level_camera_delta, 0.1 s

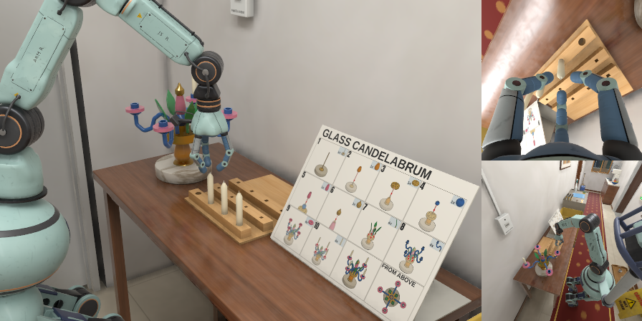R -83 530 1271, -1 100 0, 67 1 74, 32, tips 0 -24 147, 21 12 146, -21 12 146. Base. Camera 669, 0 38 93, 100 1 0

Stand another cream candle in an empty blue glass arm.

R500526500500500499499t500503500i498499500m502499500 B500500500
